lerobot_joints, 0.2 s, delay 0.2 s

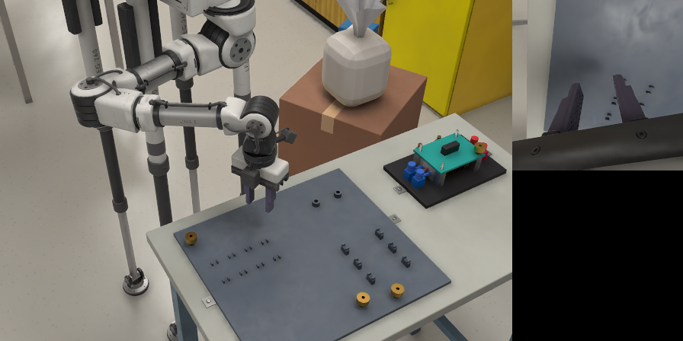R joints 97 89 -82 130 94 -97 -71, 551 -197 76, 0 0 -100, 97 24 0, 38. Torso joints 664. Base. Camera 1258 -885 1038, -54 52 -66, 70 72 0
{"j1.pos": 96.8, "j2.pos": 89.1, "j3.pos": -82.2, "j4.pos": 129.8, "j5.pos": 94.0, "j6.pos": -96.6, "j7.pos": -70.5, "grip.pos": 35, "t1.pos": 663.8, "forward.pos": 0.0, "left.pos": 0.0, "turn_left.pos": 0.0}

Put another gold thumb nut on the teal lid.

{"j1.pos": 107.8, "j2.pos": 87.9, "j3.pos": -82.6, "j4.pos": 125.7, "j5.pos": 92.4, "j6.pos": -97.3, "j7.pos": -102.9, "grip.pos": 35, "t1.pos": 661.6, "forward.pos": -0.1, "left.pos": 0.0, "turn_left.pos": 0.0}
